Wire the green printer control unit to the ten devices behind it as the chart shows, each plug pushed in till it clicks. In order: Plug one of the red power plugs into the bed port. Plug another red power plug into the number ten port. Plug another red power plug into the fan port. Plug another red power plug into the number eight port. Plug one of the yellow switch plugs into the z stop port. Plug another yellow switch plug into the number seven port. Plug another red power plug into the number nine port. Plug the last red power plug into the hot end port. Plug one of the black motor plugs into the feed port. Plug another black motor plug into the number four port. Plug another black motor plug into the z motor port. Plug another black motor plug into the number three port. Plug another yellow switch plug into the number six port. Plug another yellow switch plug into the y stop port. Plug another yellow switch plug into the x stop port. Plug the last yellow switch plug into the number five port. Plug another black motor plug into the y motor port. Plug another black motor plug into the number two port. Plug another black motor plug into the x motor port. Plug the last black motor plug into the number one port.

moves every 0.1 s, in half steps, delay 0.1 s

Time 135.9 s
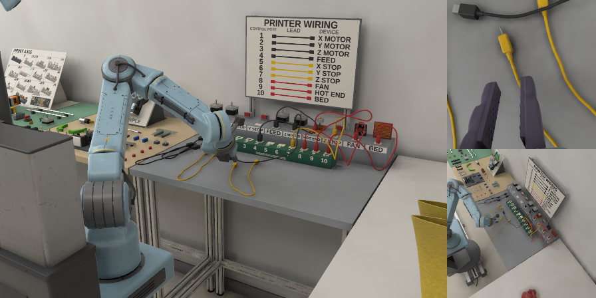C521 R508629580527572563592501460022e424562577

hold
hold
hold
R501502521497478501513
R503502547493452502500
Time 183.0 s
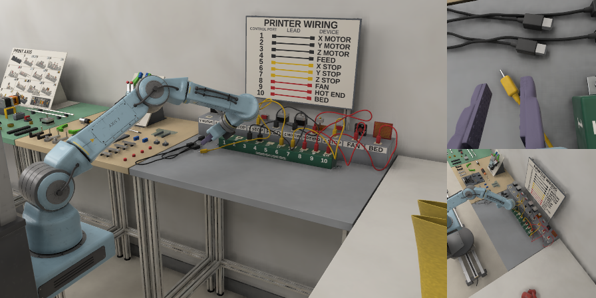C521 R485632632434567534545500589031e443580591

R496532499
R498520499500500500489
R499510497
R498504493500500500484
R496500492
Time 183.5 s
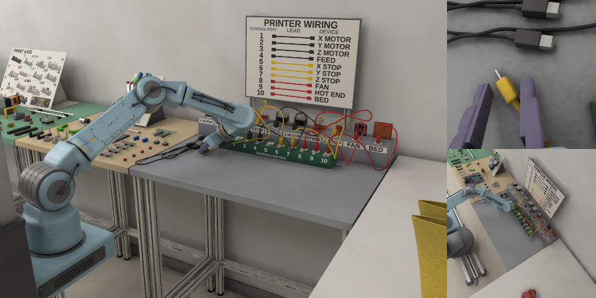C521 R483639631434567535547500588025e442581594

R496500492
R497500495
hold
hold
R500500500500500500492
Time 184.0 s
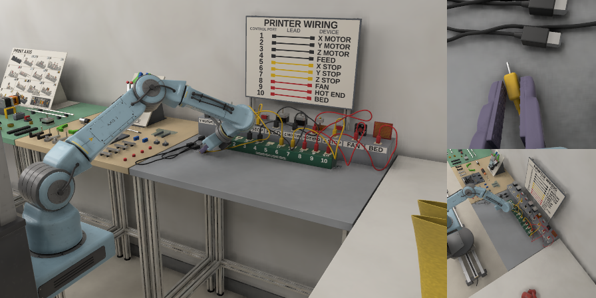C521 R482640630434567535547500588015e441580593

R500500500500500500492
R500500500500500500485
hold
hold
hold
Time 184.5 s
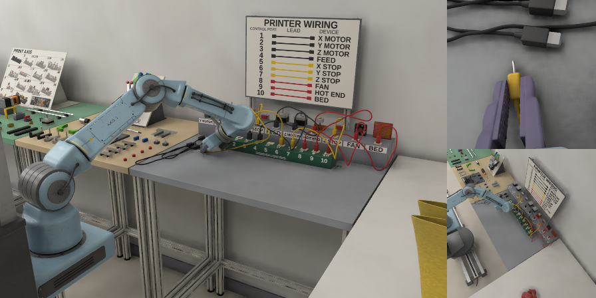C521 R482640630434567535547500588011e441580593

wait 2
R500492500
R500484500
R500472500503498497500
R504464501507496492500
R515460499521488473500
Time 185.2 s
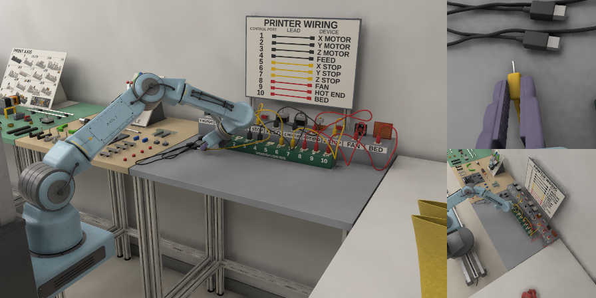C521 R483635630435568535546498589011e440577592

R533462496536480455500
R554462488542470436500
R573464484544462424500e482460479
R588470481540458418500
R602480477533456414500
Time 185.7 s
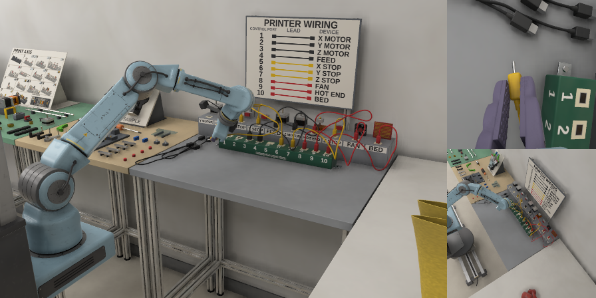C521 R493626628460579546514456589011e437568587

R607492474525456411500
R610496473518456407500
R606500478507456408500e508498488
R604500484498456409500
R592502497493462418500
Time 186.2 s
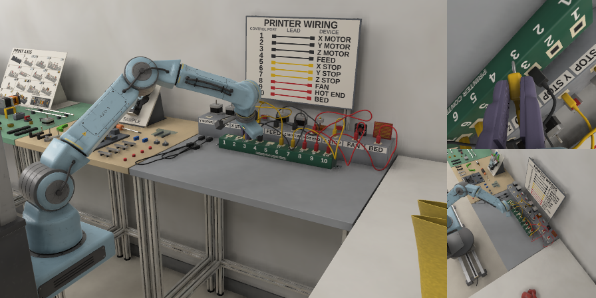C521 R524623621512582556433465566011e440565581

R576502506491472432500
R554504516493484458500
R535504520496492480500
R520504517
R508502513
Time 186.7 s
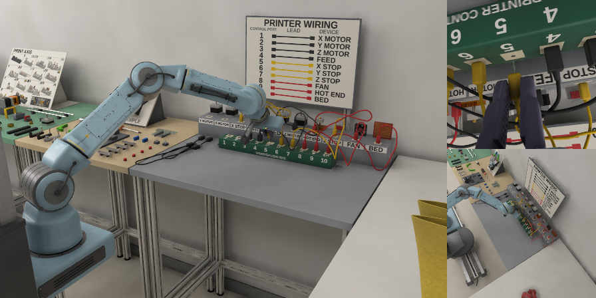C521 R540623624535575556414502552011e444570581

hold
hold
hold
R500506500
R498510499503500499500
R498510499
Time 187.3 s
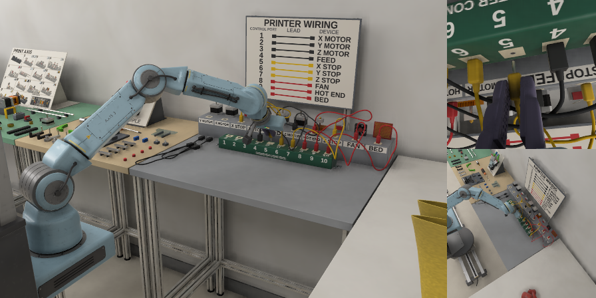C521 R541624625535575556415502552011e445570581

R500508500
R499510502
R500512500
R499518502
R501524503
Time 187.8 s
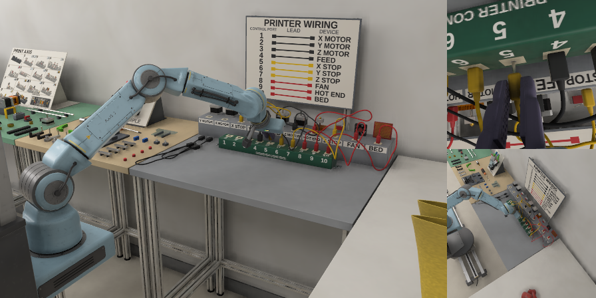C521 R540626625536574557415502552011e445570581

R501530503
R501526503
R503528503
R503532503
hold
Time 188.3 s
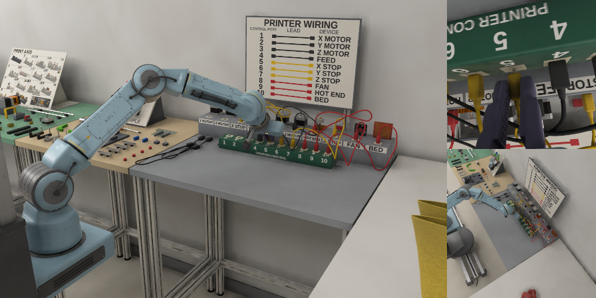C521 R540628625537573557415502552011e445570581

Re504518512
R503526503
R503520503
R503514503
R503510503
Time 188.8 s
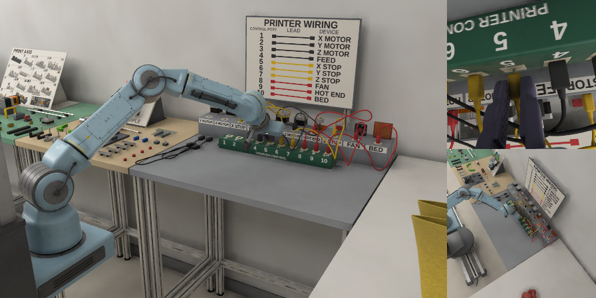C521 R540628625536574557415502552011e445571582

hold
hold
R501502503
R501494503
R501486503
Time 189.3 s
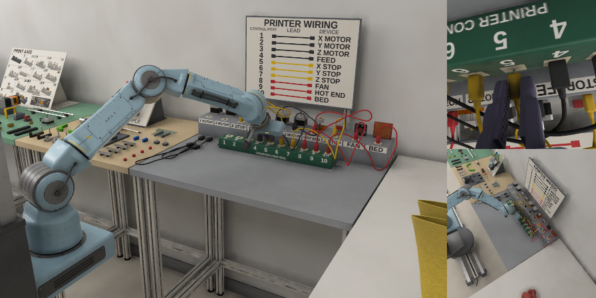C521 R540627625535575556415501552011e445571582

R501478503
R501480503
R502492501
hold
R500498500
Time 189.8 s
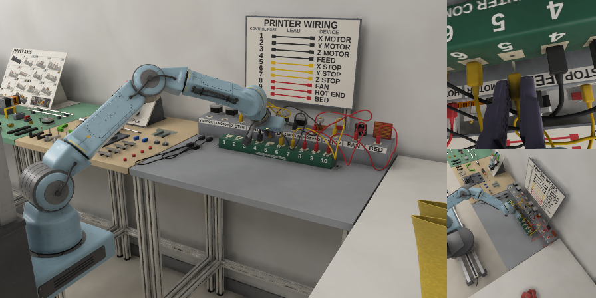C521 R540624625536574556415502552011e444570581

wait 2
R500502500
R500506500500498500500
R500508500
R501508498
R500508500
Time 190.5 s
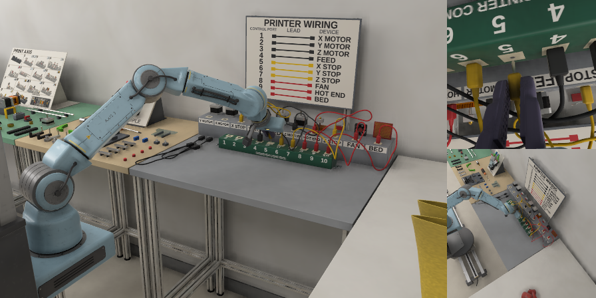C521 R540625625535574557414502551011e445570581

R500512500
R500516500
R500524500
R501530503
R503526503
